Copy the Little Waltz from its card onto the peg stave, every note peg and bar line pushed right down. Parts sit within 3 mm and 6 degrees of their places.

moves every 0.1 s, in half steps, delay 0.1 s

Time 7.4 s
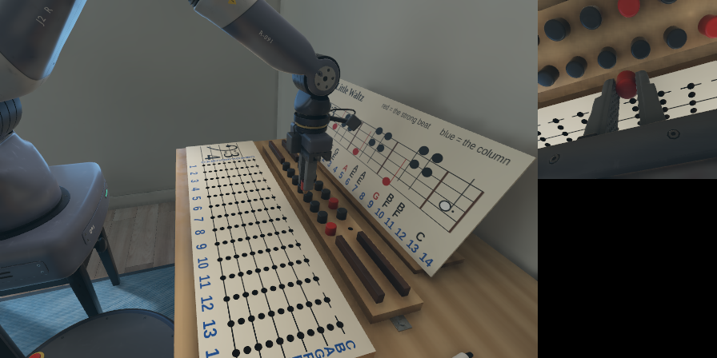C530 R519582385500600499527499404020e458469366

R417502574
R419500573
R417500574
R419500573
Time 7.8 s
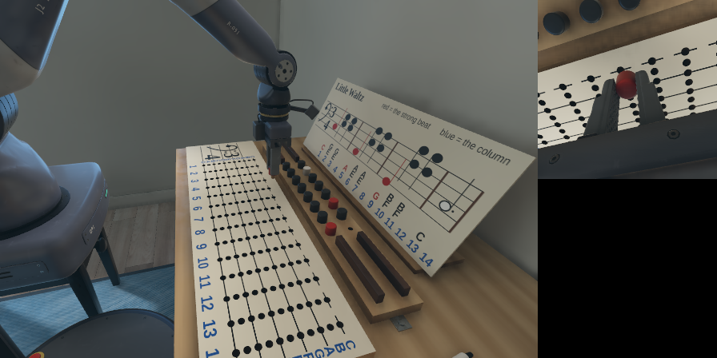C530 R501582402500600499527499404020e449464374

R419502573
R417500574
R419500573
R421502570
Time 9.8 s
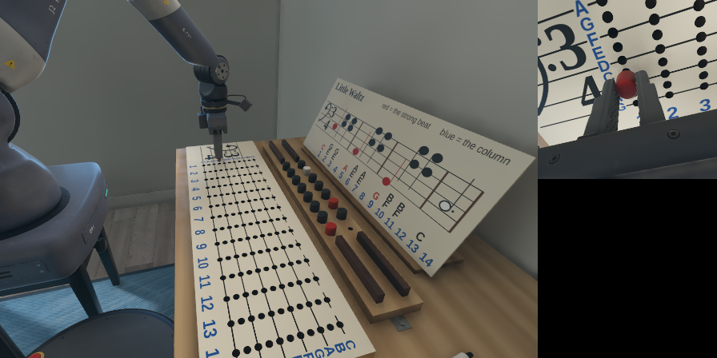C530 R464589435500600499527500404020e432465394

R498512499
R497522500501500498500
R499524502
R498522499
R500518497
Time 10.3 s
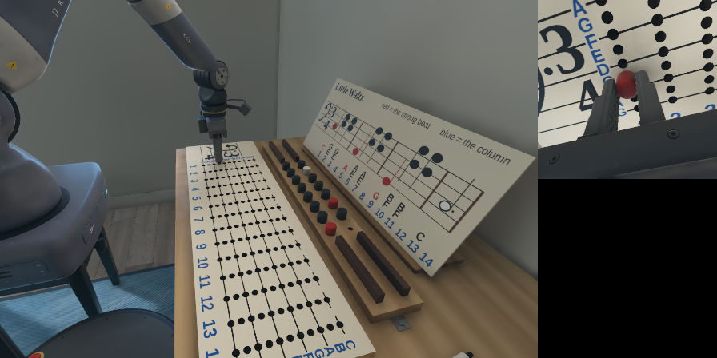C530 R464592435500600500527500404020e433467396

R500514497
hold
hold
R501510498500500500510
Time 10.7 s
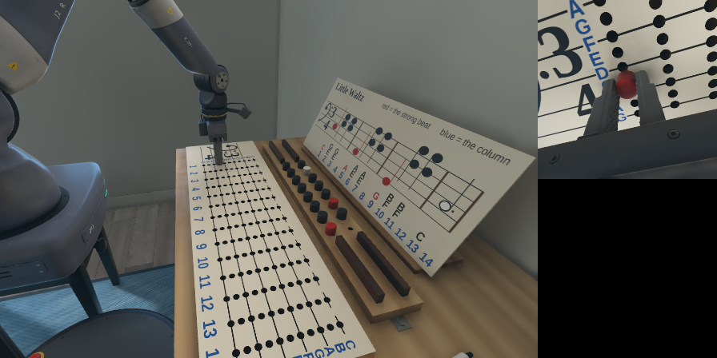C530 R464594435500600500527500404020e434468397

hold
hold
hold
R498498499
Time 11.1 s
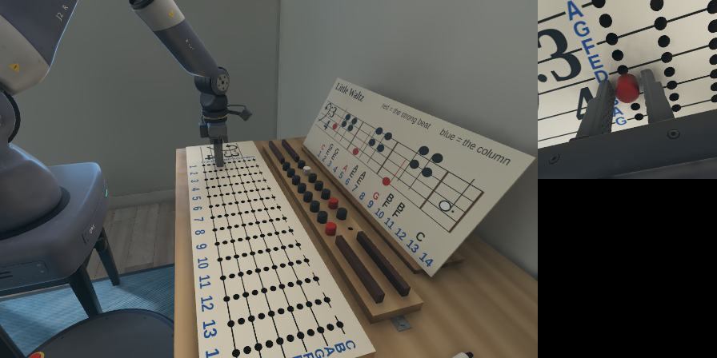C530 R464595435500600500527500404030e435469397

hold
hold
hold
R500484497
R503466497
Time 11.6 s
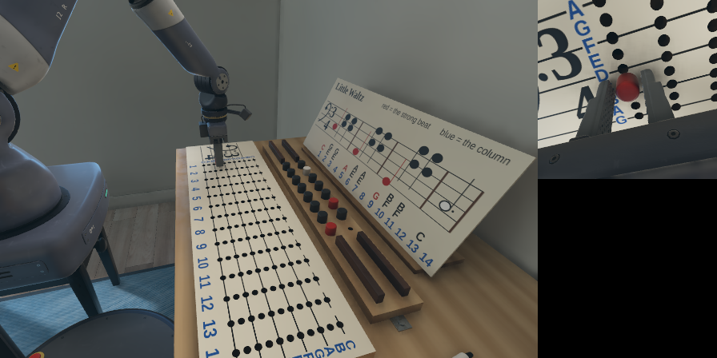C530 R464595435500600500527500404030e434469397

R515462495
R535468493
R563478488
R583486484
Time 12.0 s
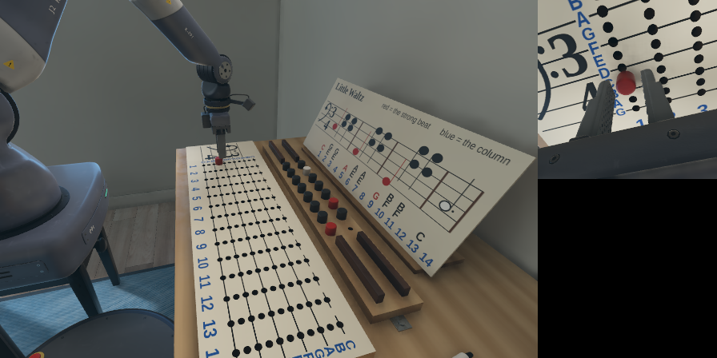C530 R468587435500600500527500404030e434465393

R594494483
R598500482
R601502481
R601502481
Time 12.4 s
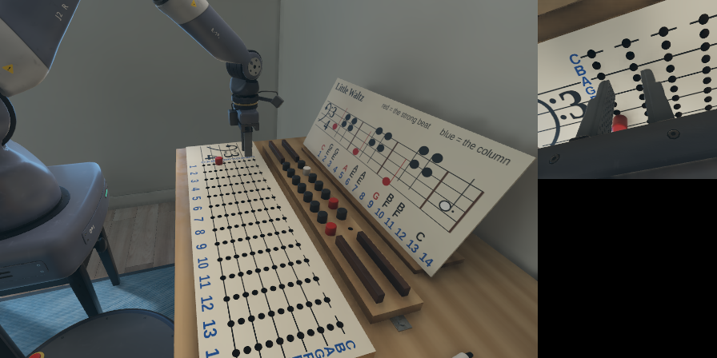C530 R488585432500600500527500404030e443469390

R594504483
R581508486
R557512489
R536516492
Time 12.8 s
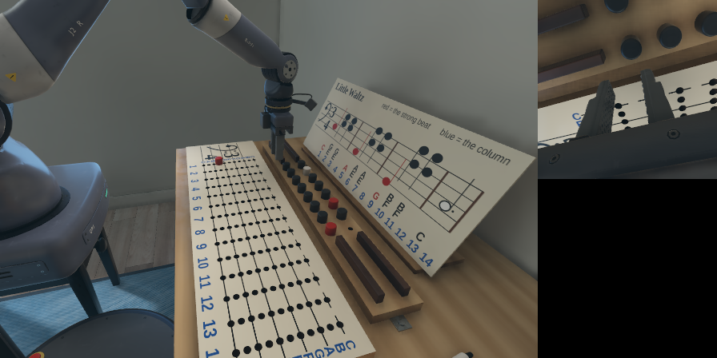C530 R508586429500600500527500404030e454478388

R517510496
R505504497
hold
hold
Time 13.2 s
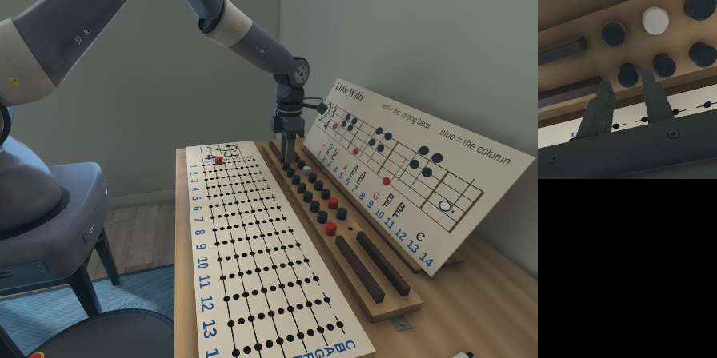C530 R513588428500600500527500404030e457482388

R497518497
R497532497
R498530499
R498518499
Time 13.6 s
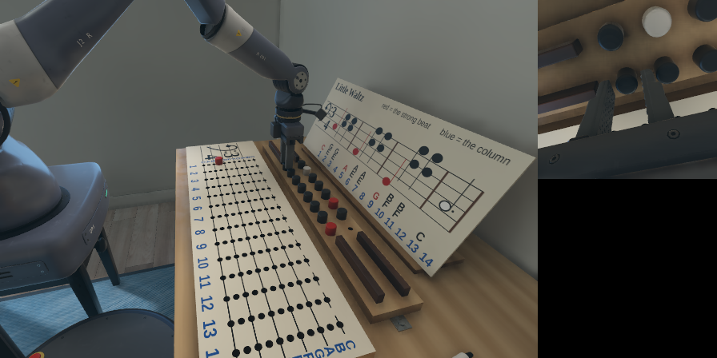C530 R513592428500600500527500404030e458484389

R498510499
hold
hold
R500500497502500501470
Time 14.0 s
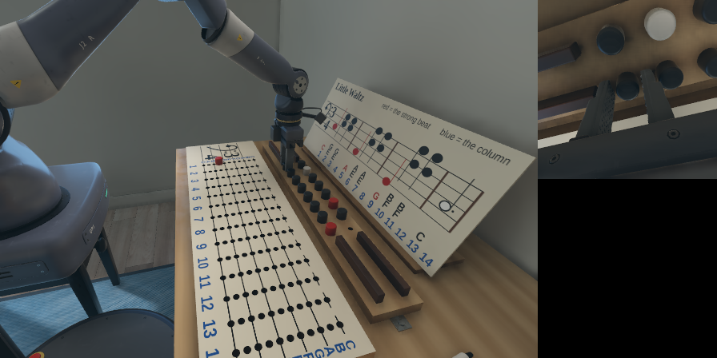C530 R513594428500600500527500404030e458485389

hold
hold
R497500497
hold
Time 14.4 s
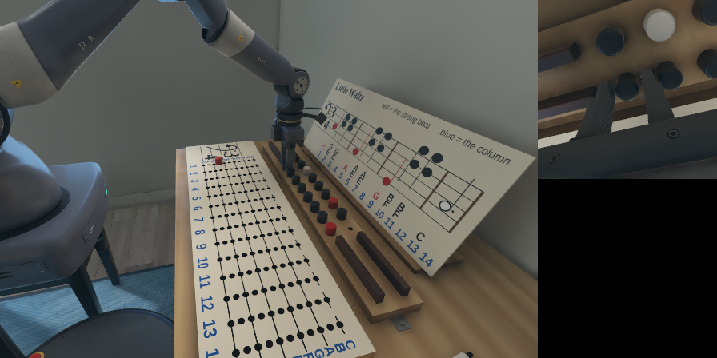C530 R513594428500600500527500404029e459485389

R498500499
hold
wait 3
R498484499
R498466499
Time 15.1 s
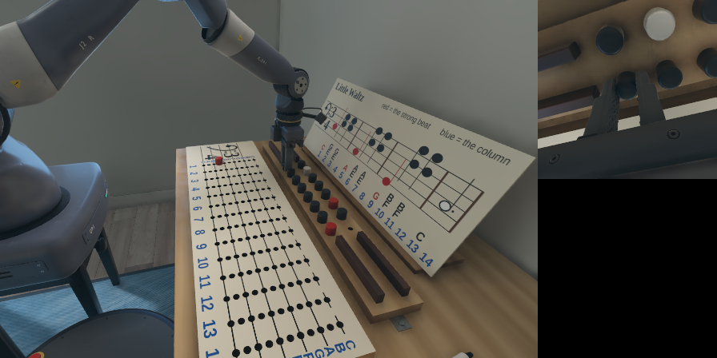C530 R513594428500600500527500404020e458485389

R493456499
R483456498
R463464497
R442478497
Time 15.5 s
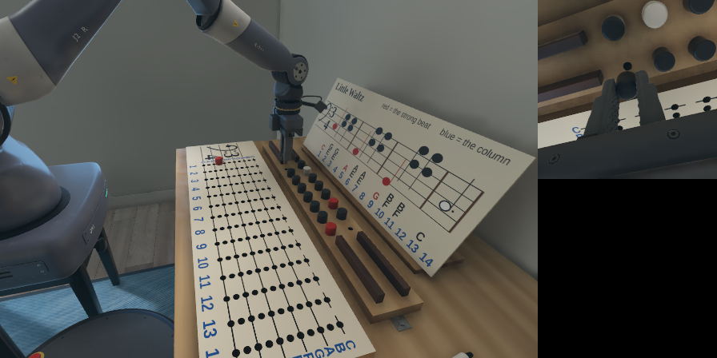C530 R512585428500600500527500404020e455479388

R422490499
R411498499
R406502498
R406502498
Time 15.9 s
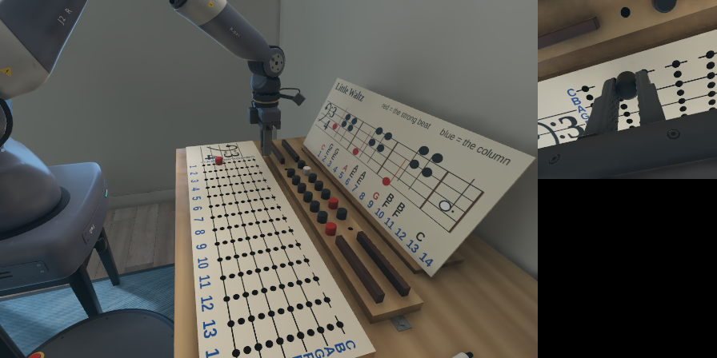C530 R496582428500600500527500404020e446470387

R418506497
R429514497
R452528498
R473538498
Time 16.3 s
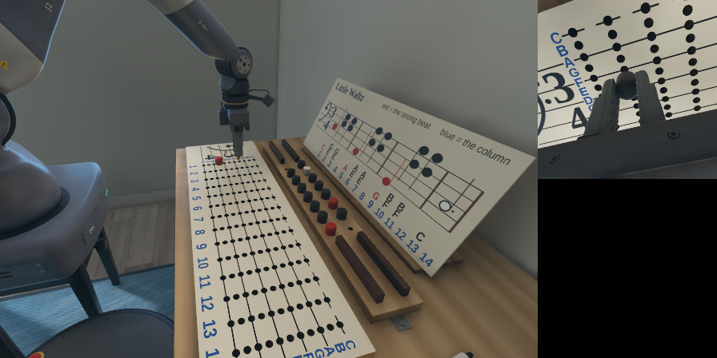C530 R478584427500600500527500404020e438463387

R489528498
hold
R500502497
hold
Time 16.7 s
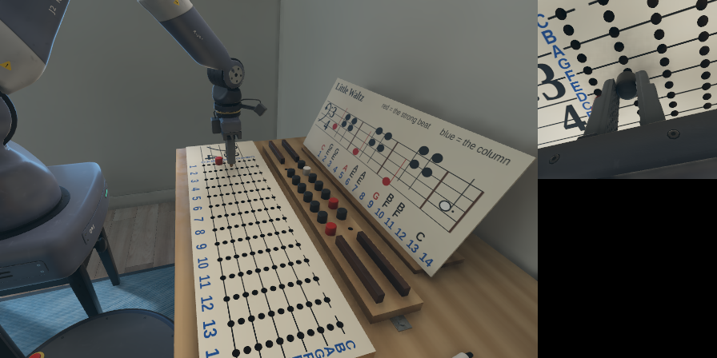C530 R474589427500600500527500404020e438465390

hold
R498510499
R498518499
R500522497
R501522498
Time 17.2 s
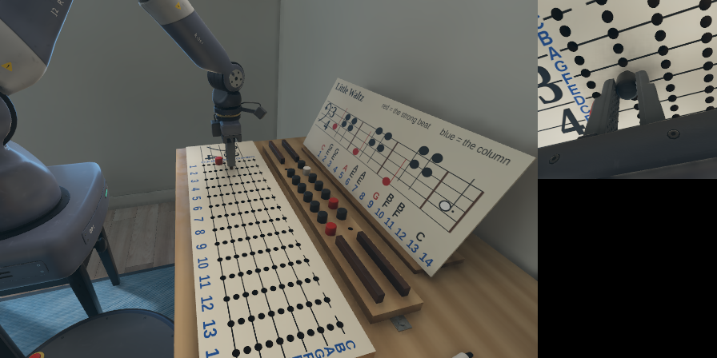C530 R474592427500600500527500404020e439466390

R500518497
R498514499
hold
R498508499
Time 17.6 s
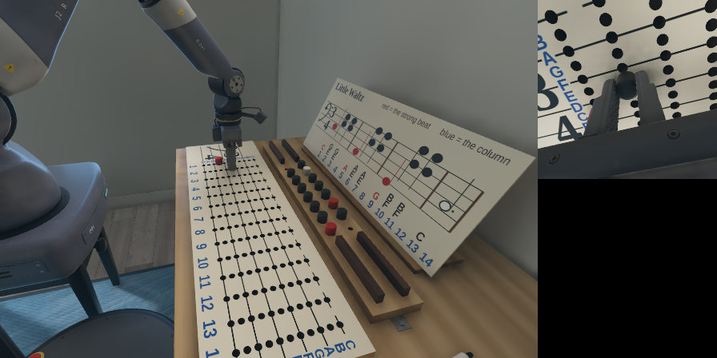C530 R474594427500600500527500404020e440468392

hold
hold
R498508499500500500510
hold
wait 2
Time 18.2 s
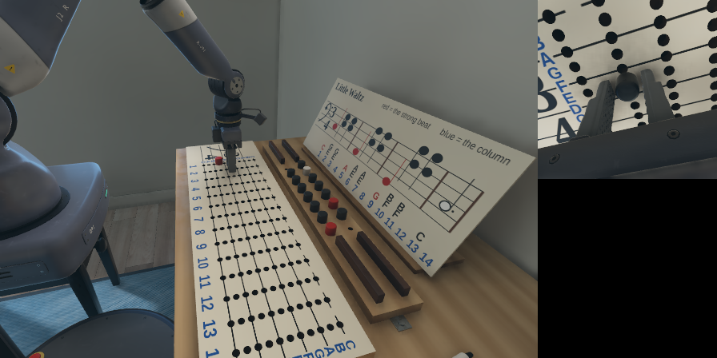C530 R474595427500600500527500404030e440469392

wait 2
R500482497
R503464497
R517462499
R536468502
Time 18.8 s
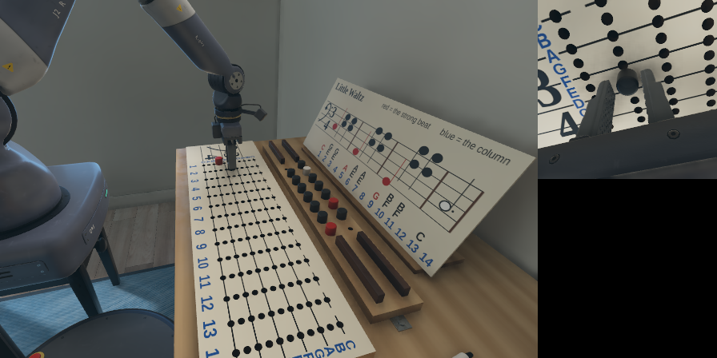C530 R474591427500600500527500404030e439466390

R563478504
R584486504
R597494504
R600500504
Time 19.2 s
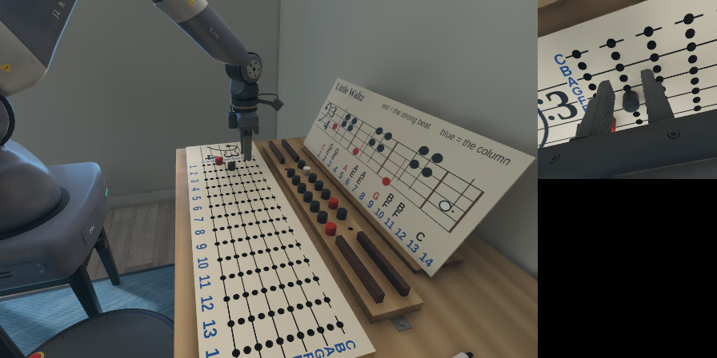C530 R488585428500600500527500404030e443468388

R602502504
R600502504
R591504505
R581508504
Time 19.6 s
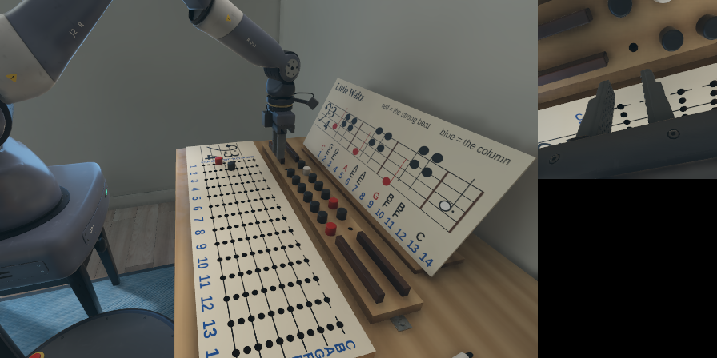C530 R510585430499600500527500404030e454479389

R560512501
R537514500
R516510500
hold
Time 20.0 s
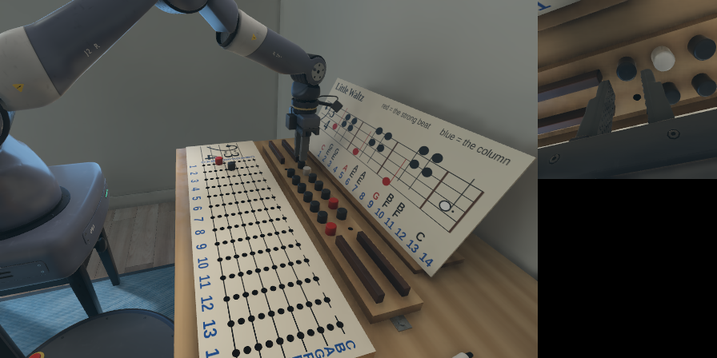C530 R524587431499600500527500404030e462490389

hold
hold
R500518497
R501534498
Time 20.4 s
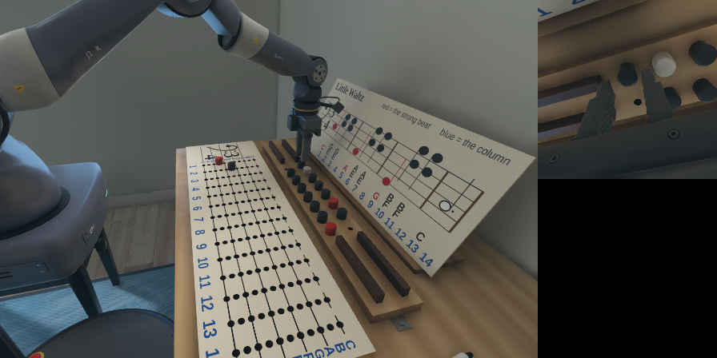C530 R524588431500600500527500404030e462491389

R498532499
R498518499
hold
R500504497
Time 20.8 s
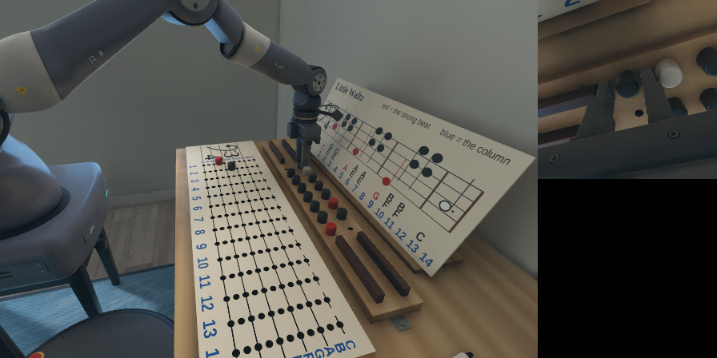C530 R524594431500600500527500404030e463494390

R498500499501498498470
hold
R498500499500500500500
hold
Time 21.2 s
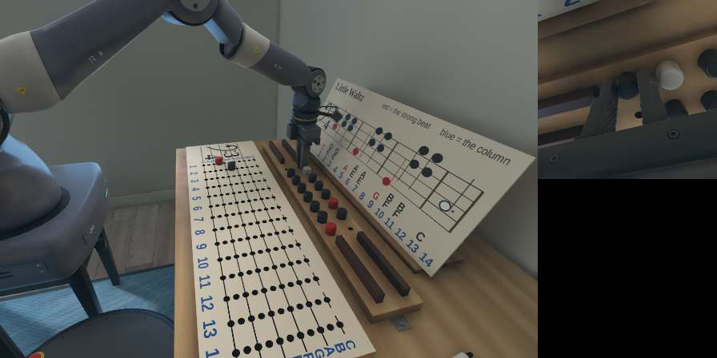C530 R524594431500600500528500404021e463494390

hold
hold
R498484499
R498466499
R491454498
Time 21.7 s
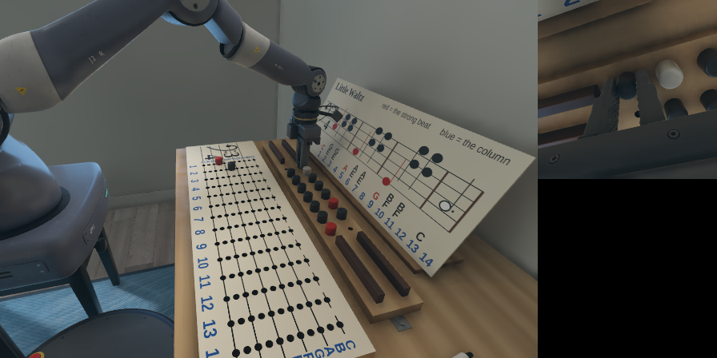C530 R524593431500600500528500404020e463493390

R481454497
R459466496
R436478498
R413488496
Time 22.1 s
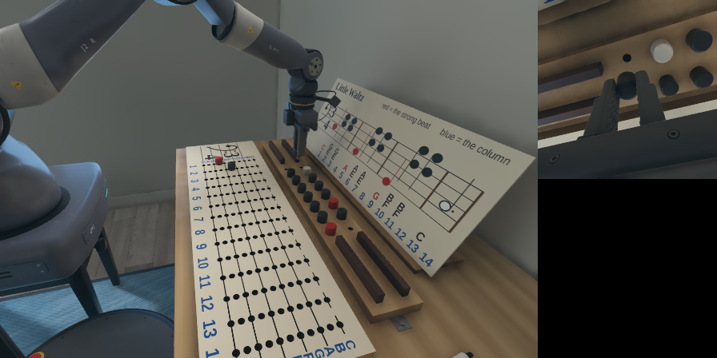C530 R520584431500600500528500404020e459485389

R402496494
R398500496
R399502495
R409508495
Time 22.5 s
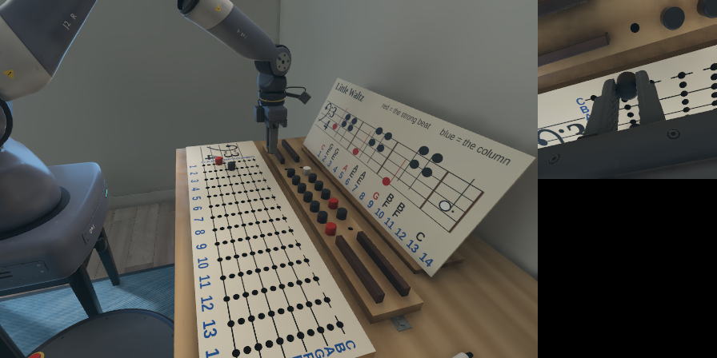C530 R500582430500600500528500404020e448472388

R425514496
R447528497
R469538497
R489528498
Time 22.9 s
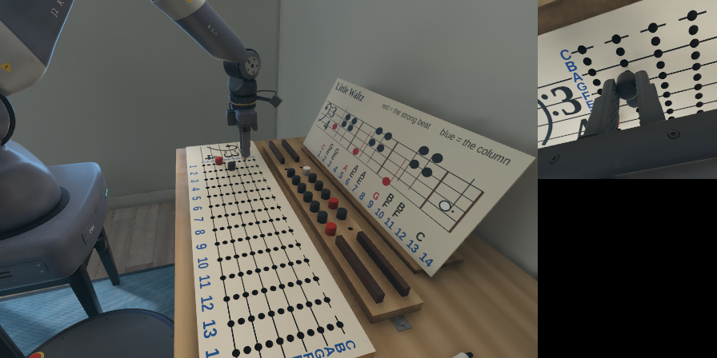C530 R483585429500600500528500404020e441467389

R497510497
hold
hold
R500510500
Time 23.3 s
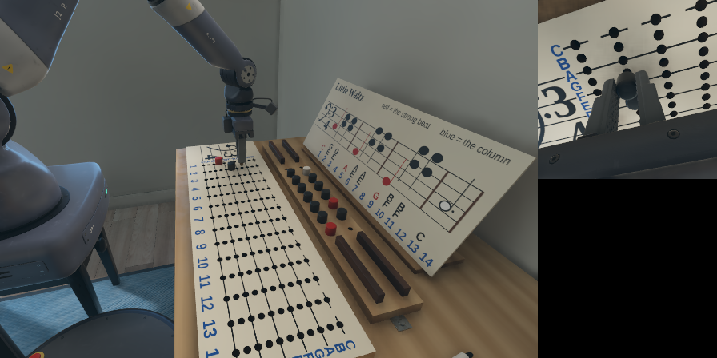C530 R481589429500600500527500404020e441468390

R500518500
R501522498
R500522497
R498520499
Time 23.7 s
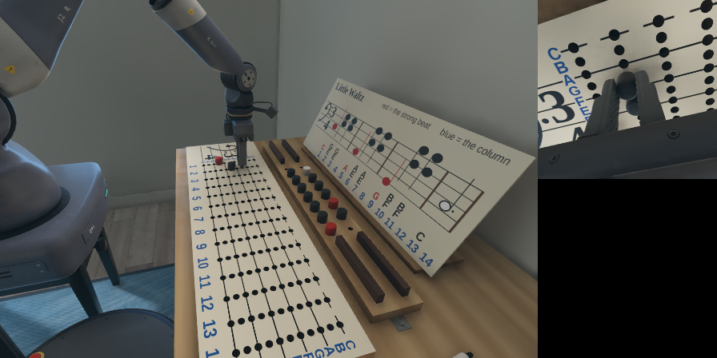C530 R482592429500600500528500404020e443470391

R498512499
R500506500
hold
hold
R500506497500500500510
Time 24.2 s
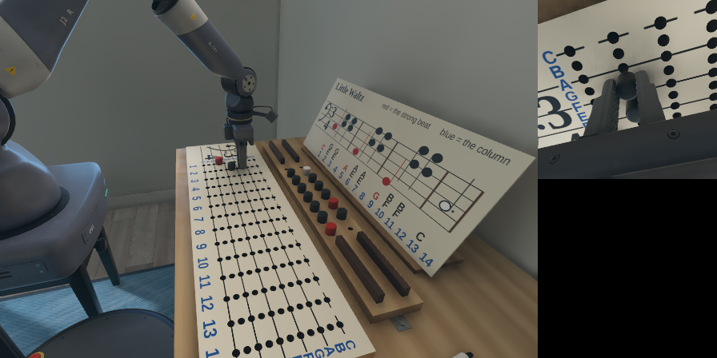C530 R482594429500600500528500404020e443471392

hold
hold
hold
hold
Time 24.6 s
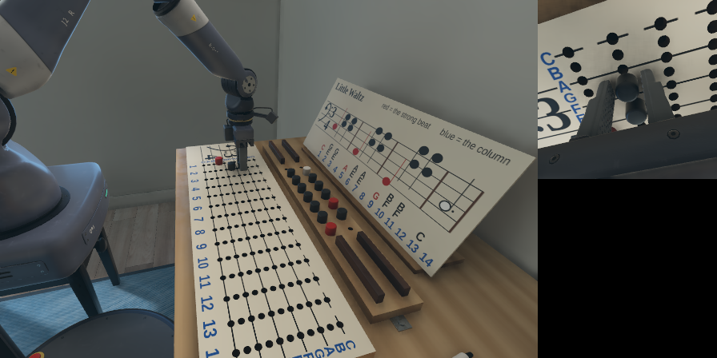C530 R482595429500600500528500404030e444472392

hold
R498484499
R501466498
R514460493
R533468486
R555478479
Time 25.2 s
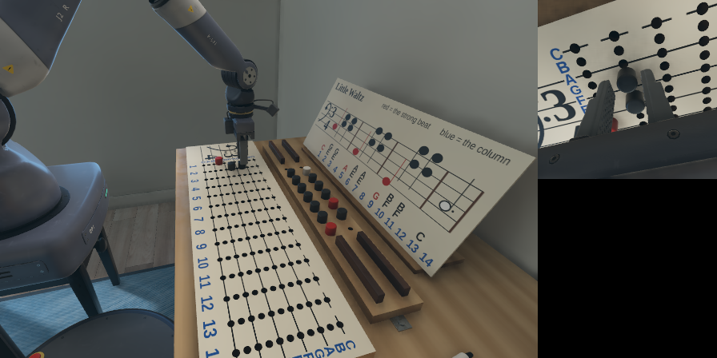C530 R483589429500600500528500404030e442469390

R573486473
R584494470
R590498469
R581504470
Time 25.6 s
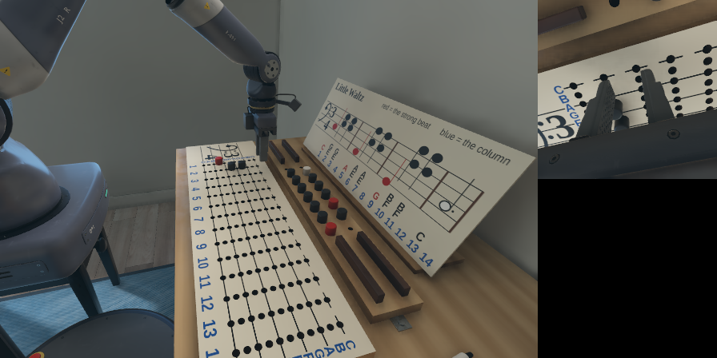C530 R498585424500600500527500404030e449471386

R572508472
R551512481
R535516488
R514512493
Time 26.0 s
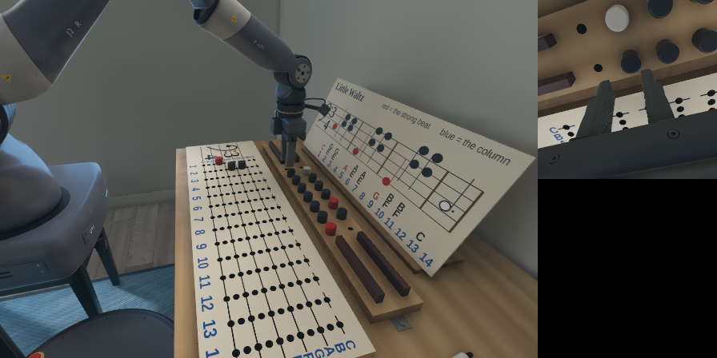C530 R514586419499600500528500404030e457478383

R503504497
hold
hold
hold
hold
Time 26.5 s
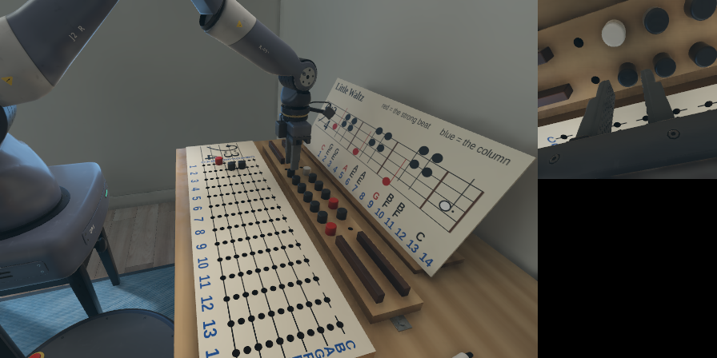C530 R516588418500600500528500404030e458480383

R498518499
R500534497
R500532497
R498520499
hold
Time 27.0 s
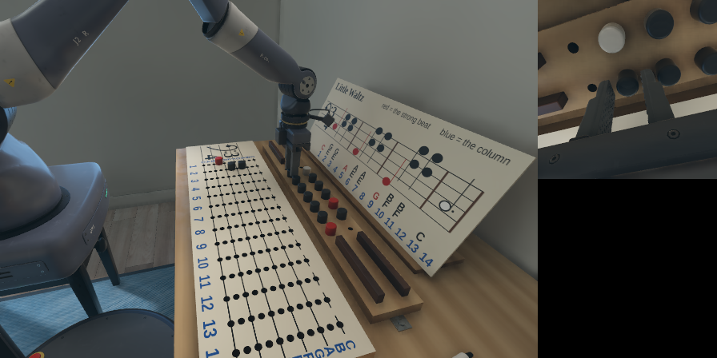C530 R516593418500600500528500404030e460482384

hold
R500500497500500500470
hold
hold
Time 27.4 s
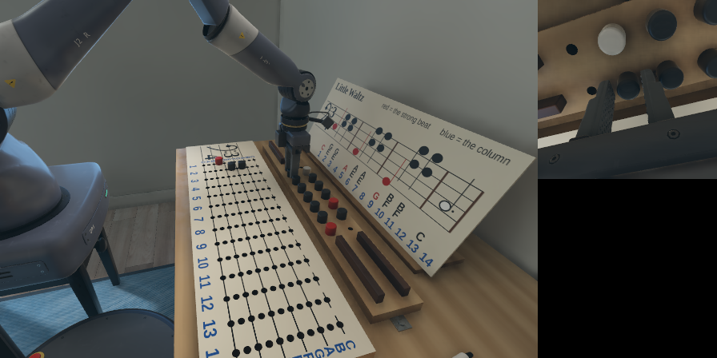C530 R516594418500600500528500404030e460483384

hold
hold
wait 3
R498484499
R496466499
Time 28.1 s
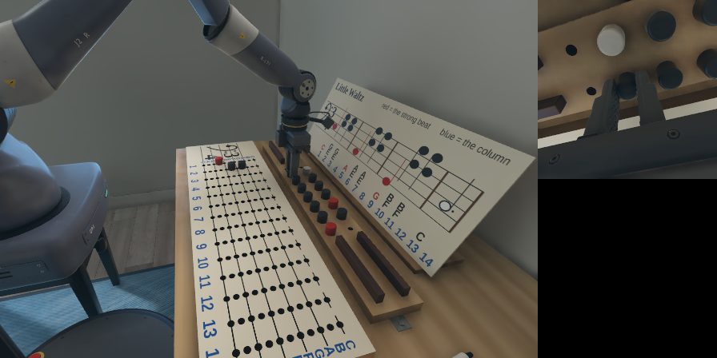C530 R516594418500600500528500404020e460483384

R491454498
R484456497
R464464498
R440476499
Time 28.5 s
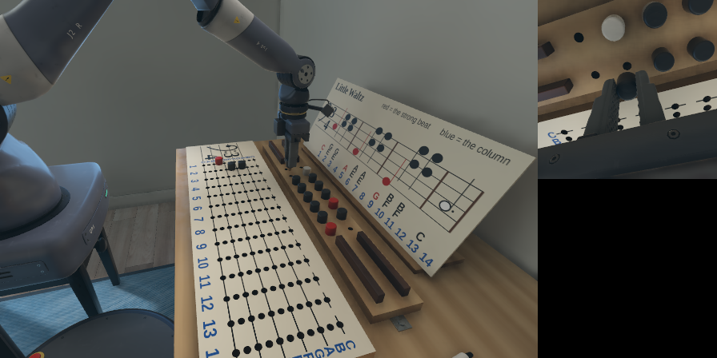C530 R514585418500600500528500404020e457477383

R420490497
R409498498
R408500497
R408502497
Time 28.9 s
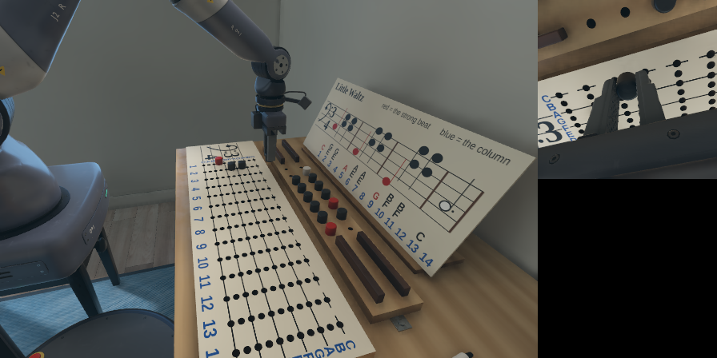C530 R499582418500600500528500404020e448468382

R416508496
R429514497
R453528496
R473538498
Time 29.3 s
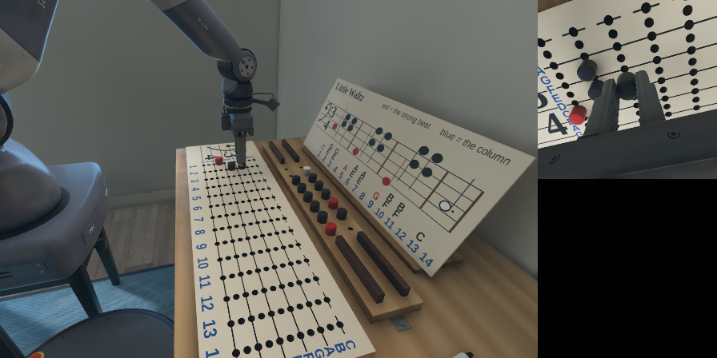C530 R481583417500600500528500404020e439461382

R489528498
hold
R500502497
hold
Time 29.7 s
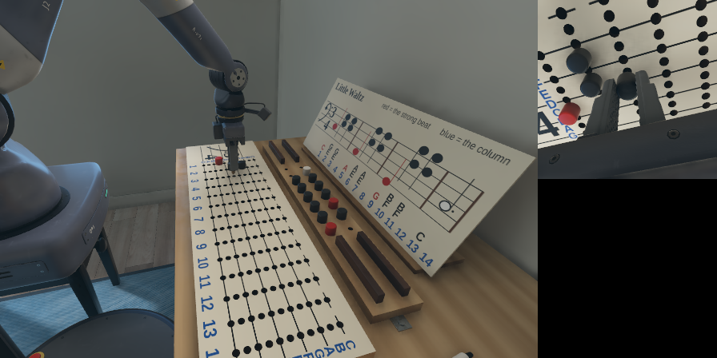C530 R477589417500600500528500404020e440463384

R500502500
R500510500
R501520498
R501524498
R501522498501500498500
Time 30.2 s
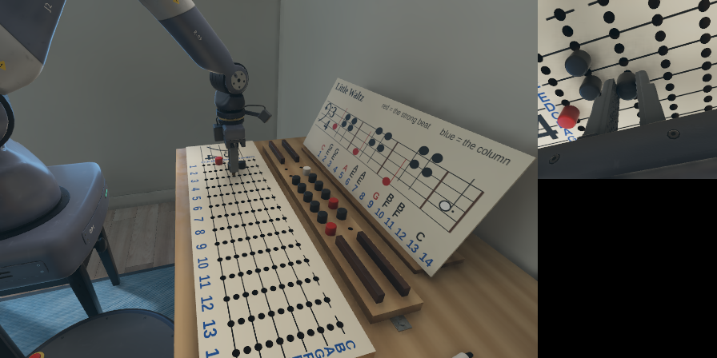C530 R477591417500600500528500404020e441464385

R500518497
R500514497
hold
hold
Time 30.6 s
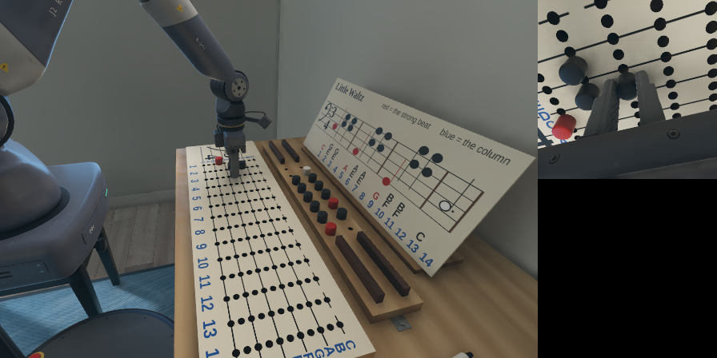C530 R477594417500600500528500404020e442466387

R498508499500500500510
hold
hold
hold
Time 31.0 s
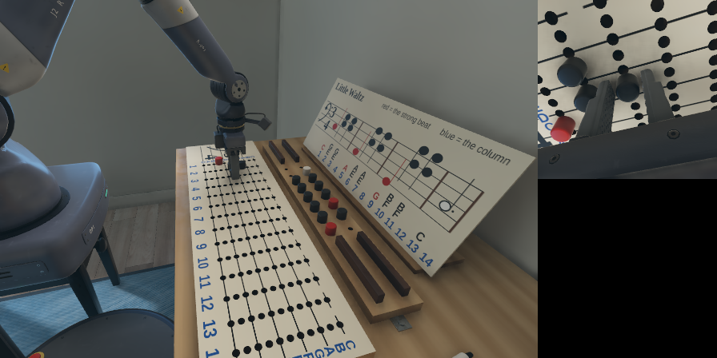C530 R477595417500600500528500404030e443467387

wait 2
R500482497
R503466497
R518462497
R538468496
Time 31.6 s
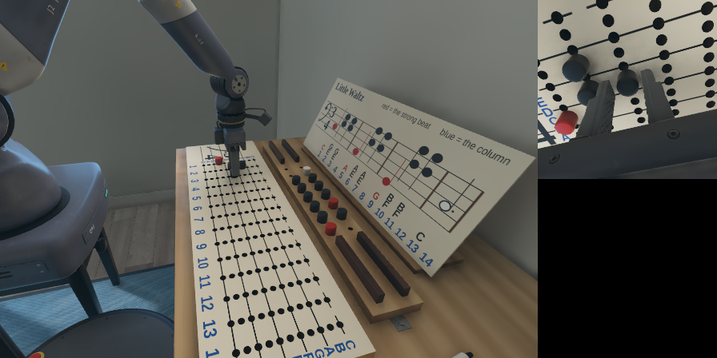C530 R478591417500600500528500404030e441464385

R566478491
R586488487
R600494486
R605498485
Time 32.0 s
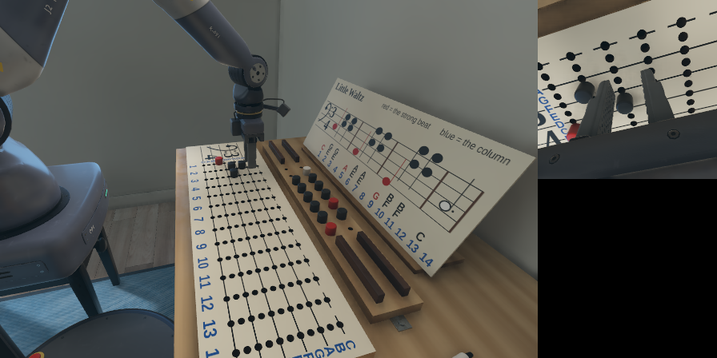C530 R491586416500600500528500404030e445466382

R608502485
R607502487
R596504487
R584506488
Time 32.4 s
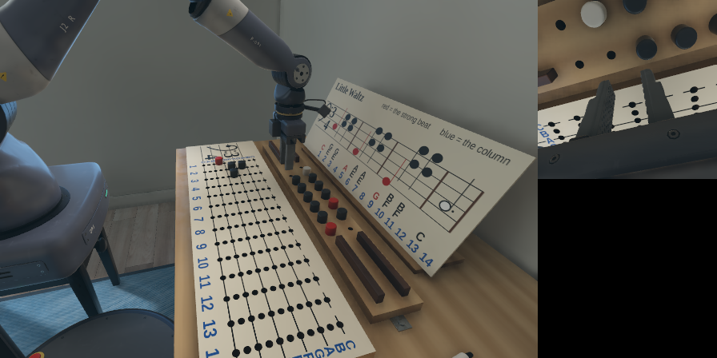C530 R515585413500600500528500404030e457476380

R560512491
R536516495
R515512497
R505504497
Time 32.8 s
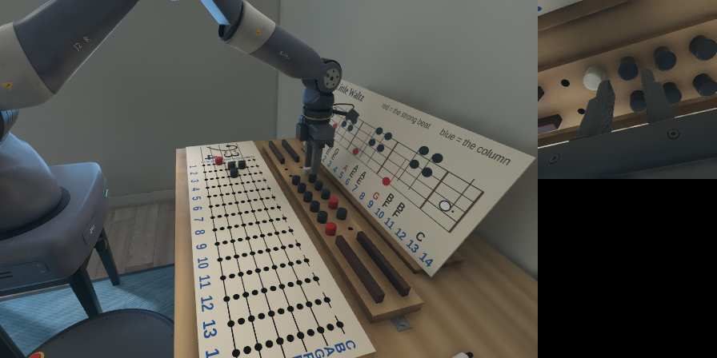C530 R529587412500600500528500404030e465486380

hold
hold
R498518499500502500500
R498534499
